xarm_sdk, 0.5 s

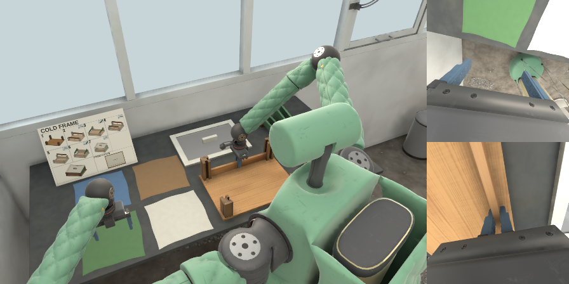R 651 -320 35, 1 1 -100, 95 -32 0, 12. L 562 405 233, 0 0 -100, -33 -94 0, 110. Base. Camera -235 606 1235, 59 -50 -63, -67 -75 -3
right.set_servo_cartesian([650.9, -320.3, 35.0, 179.9, -0.7, 71.2])
right.set_gripper_position(90)
left.set_servo_cartesian([561.9, 405.3, 233.1, 179.9, 0.0, -19.4])
left.set_gripper_position(850)
base.move(0.0, 0.0, 0.0)

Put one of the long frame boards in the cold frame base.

right.set_servo_cartesian([651.3, -320.3, 30.2, 179.9, -0.2, 71.1])
right.set_gripper_position(0)
left.set_servo_cartesian([562.1, 405.5, 232.4, 179.9, 0.0, -19.4])
